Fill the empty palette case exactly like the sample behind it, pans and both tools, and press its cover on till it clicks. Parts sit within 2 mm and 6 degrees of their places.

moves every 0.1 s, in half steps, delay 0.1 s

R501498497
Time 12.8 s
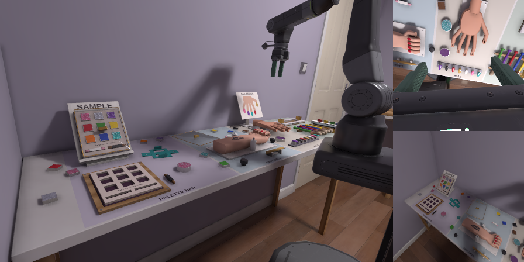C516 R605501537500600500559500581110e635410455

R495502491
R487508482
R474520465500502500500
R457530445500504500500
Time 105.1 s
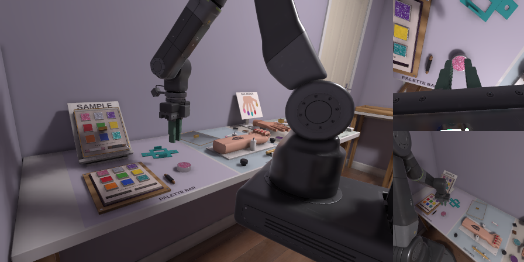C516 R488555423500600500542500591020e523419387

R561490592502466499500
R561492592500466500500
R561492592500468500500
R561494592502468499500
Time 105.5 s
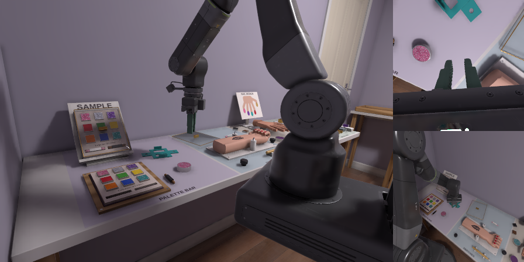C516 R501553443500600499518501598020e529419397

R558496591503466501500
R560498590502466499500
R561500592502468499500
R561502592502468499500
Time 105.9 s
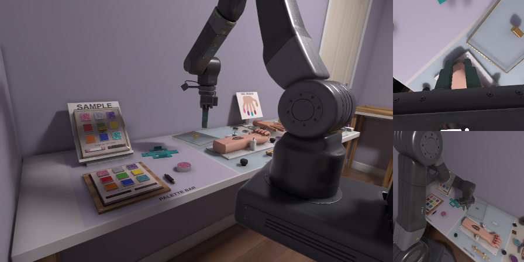C516 R514553463500600499493501600020e534422408

R560502590502466499500
R559504588502466499500
R560506590502468499500
R560508590502468499500
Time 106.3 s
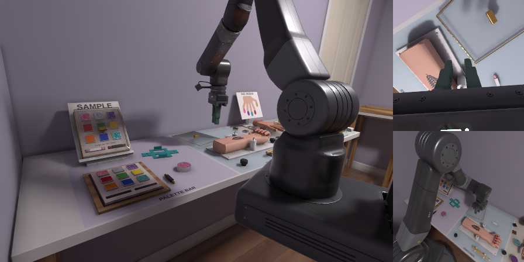C516 R527554483500600500468500595020e539428421

R559510588500468500500
R558514586500466500500
R558518586503470501500
R556526583503480501500
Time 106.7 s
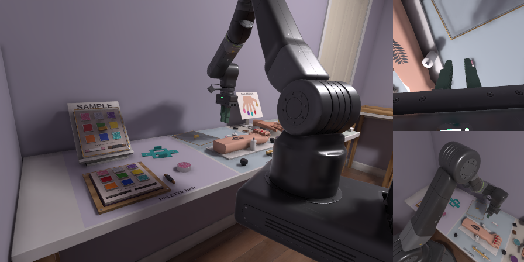C516 R540557503500600499447500585020e544437435

R549538568502488499500
R530554540
R512558516
R502548503
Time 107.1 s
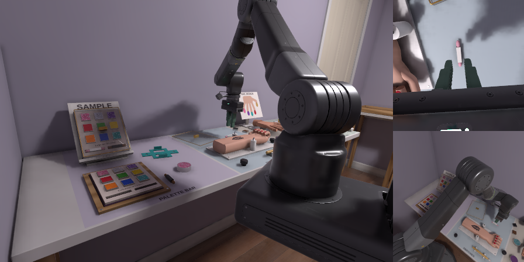C516 R547568514500600500442500582020e546447445

R499530498
R500512496
R501502497
hold
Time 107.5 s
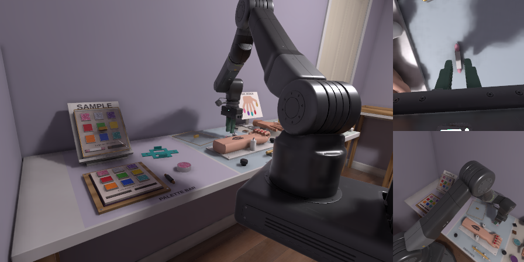C516 R547573514500600500442500582020e546450447

hold
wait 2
R497496495
hold
hold
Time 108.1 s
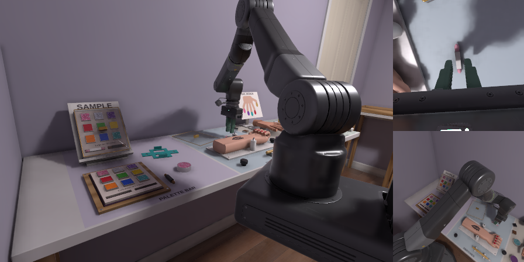C516 R546573514500600500442500582020e546449447

R501498497
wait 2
R501506497
R503520498
R504524500500498500500
R502518499
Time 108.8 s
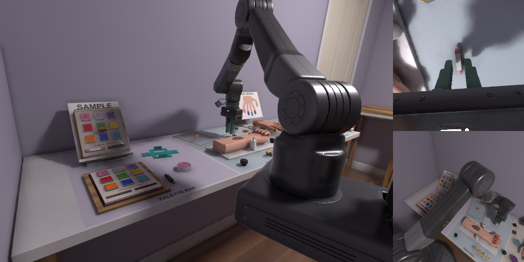C516 R547576514500600500442500582020e546451448

R501510497
R501506497
hold
hold
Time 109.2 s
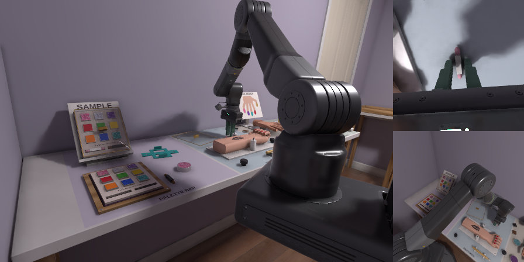C516 R547578514500600500442500581020e546453449

R501496497500500500488
hold
hold
hold
R499494498500500500497
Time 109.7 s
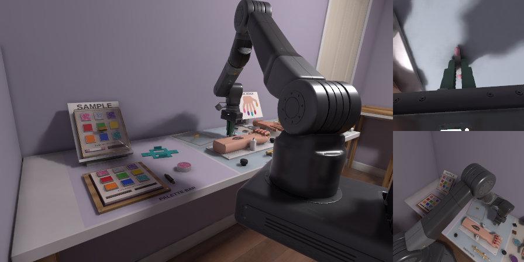C516 R547578514500600500442500581008e546452449

R499476498
R499454494
R492430484
R482418467
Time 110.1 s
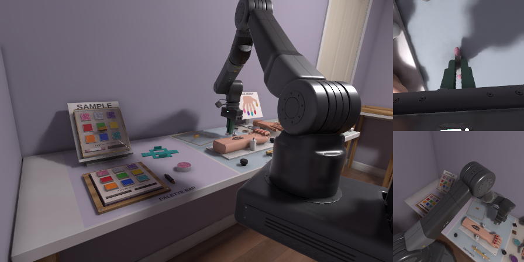C516 R547571513500600500442500581008e546447445

R467424443
R454438425
R448452415
R446464411
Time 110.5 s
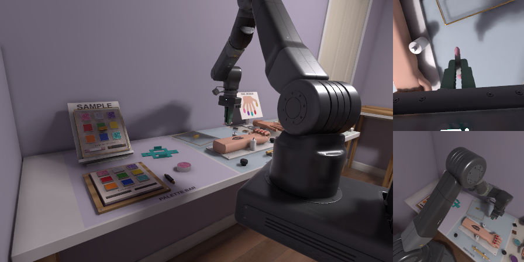C516 R539556500500600500442500581008e543433430

R444474410
R443480408
R442486406
R441488405
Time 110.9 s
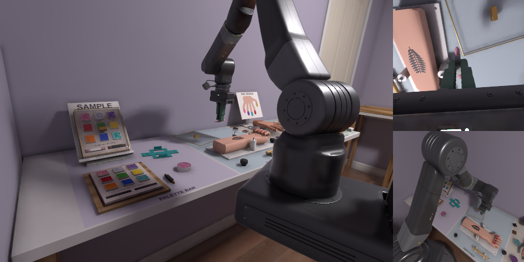C516 R526551481500600500442500581008e539425416

R443492404
R444494405
R442498406
R442500406
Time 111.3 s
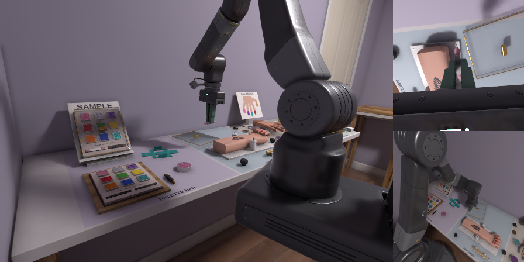C516 R514550460500600500442500581008e534420403

R442502406500498500500
R442502406
R442506406
R443508408
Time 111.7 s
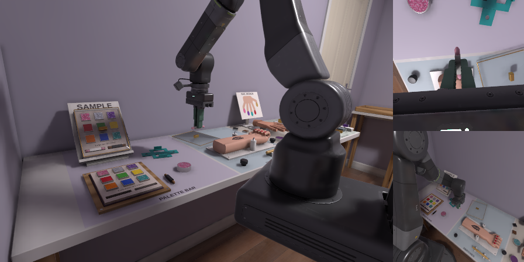C516 R501551440501600501441500581008e530417392

R443508408
R443510408
R442512409
R442514409
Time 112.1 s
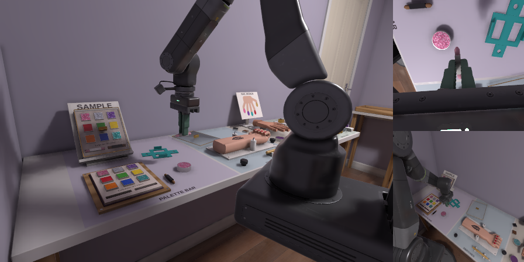C516 R489553420501600501441500581008e524417382

R442516409
R443518408
R443520408
R442522409499498503500
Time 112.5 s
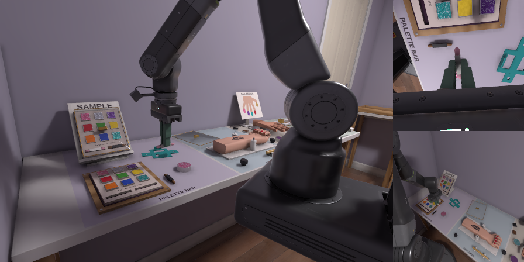C516 R476557400501600501441500581008e516420373

R443524411
R444528412498500501500
R445532414
R449534421
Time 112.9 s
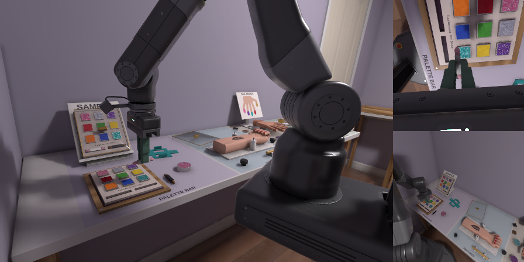C516 R464562380500600501441500580008e507425362

R460536438
R473536456
R485530476
R495520491
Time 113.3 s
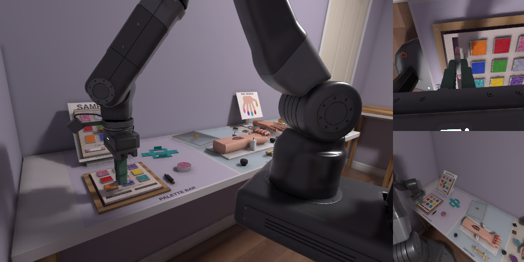C516 R456570367500600501440500580008e499431356

R499510498
hold
hold
hold
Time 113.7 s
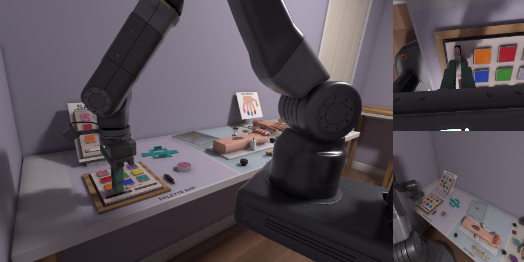C516 R456573367500600500441500580008e497432355

hold
R504498502
R505498504
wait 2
R503504501
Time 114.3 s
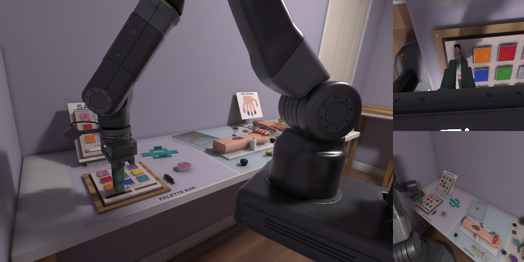C516 R456572367500600500441500580008e498432356

R504510502
R502510503
R501508502
R502508499
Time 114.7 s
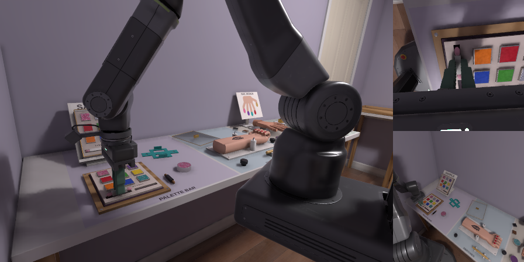C516 R456575368500600500441500580008e496433356

R503506501
R503504501
hold
hold
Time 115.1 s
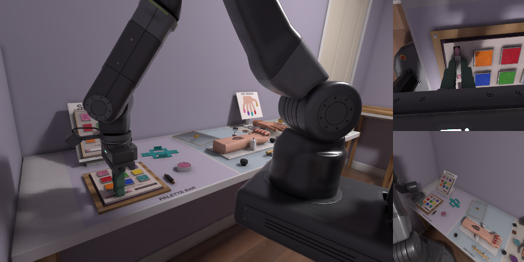C516 R456576367500600500441500580008e495434355

R503498501500500500507
hold
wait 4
R501496502
R501488502500496500500
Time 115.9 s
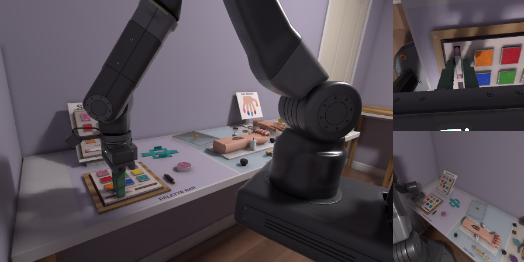C516 R456576368500600500441500580015e495434355

R504478502500492500500
R509474506500482500500
R513474510500472500500
R519478516500466500500
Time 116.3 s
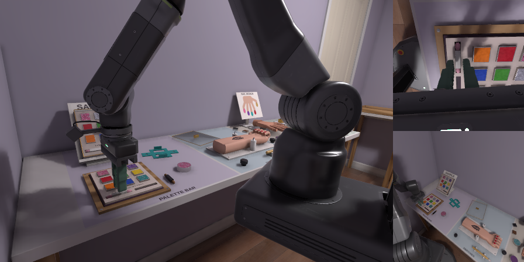C516 R457571369500600500430500572015e499430357

R524482520500462500505
R525488522500462500500
R525490522500462500500
R528492523500462500500
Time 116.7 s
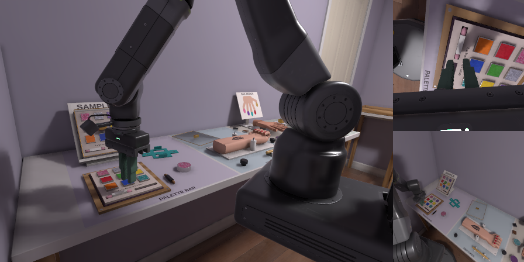C516 R462568373500600500413500549020e503427359

R528494523500462500500
R526496524500464500500
R526496524500464500500
R526498524500462500500
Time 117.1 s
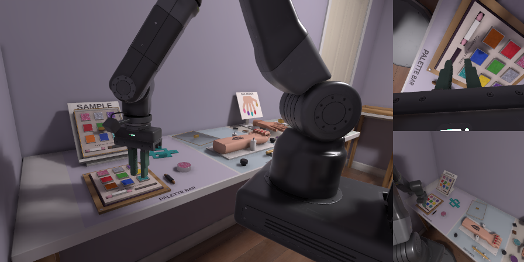C516 R468567378500600500403500523020e506426363

R529498524500462500500
R527500525500462500500
R526500524500462500500
R525500522500464500500
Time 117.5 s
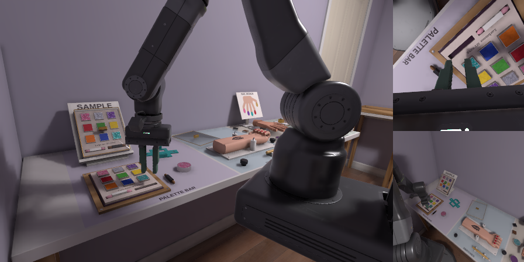C516 R473567384500600500400500494020e507424366

R528502523500464500500
R528504523500462500500
R525504522501462502500
R525504522501464502500
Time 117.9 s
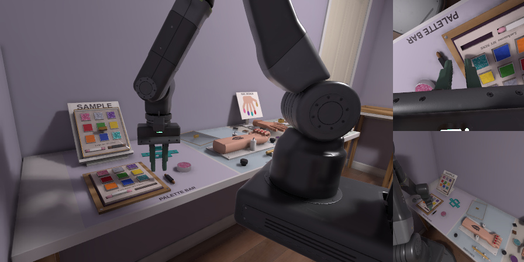C516 R479568389500600500406500466020e508424369

R525506522500464500500
R524508520500470500500
R520510518500478500500
R516514514500488500500
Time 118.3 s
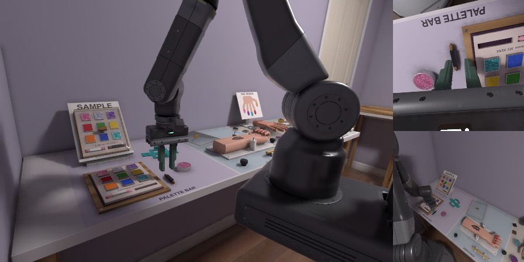C516 R483570393500600500416500446020e508424373

R512516509
R507512503
R503504501
hold
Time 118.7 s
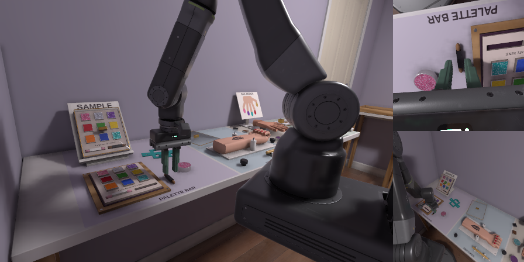C516 R485573394500600500417500445020e506426374

hold
R500512500500498500500
R498522501500496500500
R498522501500496500500
R500518500
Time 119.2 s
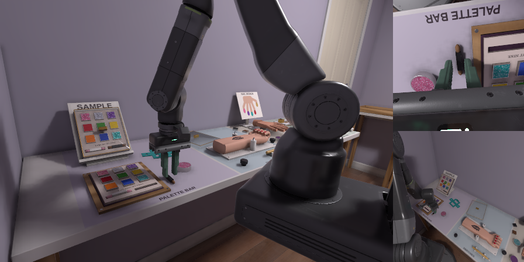C516 R484576394500600500418500443020e502429375

R502510499
R502504499
hold
hold
